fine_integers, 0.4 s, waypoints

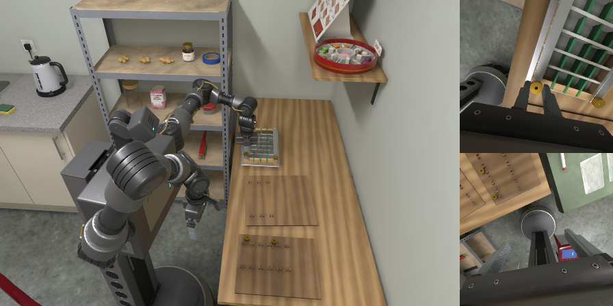R 289 -41 331, 0 0 -100, 0 -100 0, 110. L 308 633 82, 0 0 -100, 96 27 0, 25. Base. Camera 577 -700 1268, -20 73 -66, 97 25 -1
28882,-4055,33127,31410,2,-9,11000,30762,63344,8237,-18922,-25077,6,2459,0,0,0

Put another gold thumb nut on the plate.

28897,-4084,33085,31413,3,-16,11000,30762,63344,7437,-18928,-25069,5,41,5,0,4
